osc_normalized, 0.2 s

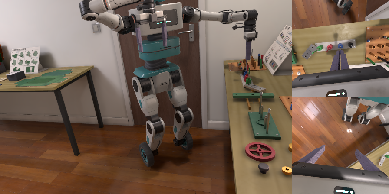R 388 -209 1076, 0 0 -100, 0 100 0, 128. L 413 441 884, 0 0 -100, -77 64 0, 4. Base. Camera 1389 -687 1264, -86 34 -39, 42 90 -13

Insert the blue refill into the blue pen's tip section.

[0.000, 0.000, 0.000, 0.000, 0.000, 0.000, -1.00, -0.001, -0.004, -0.019, 0.000, 0.000, 0.000, 0.99, 0.000, 0.000, 0.000]
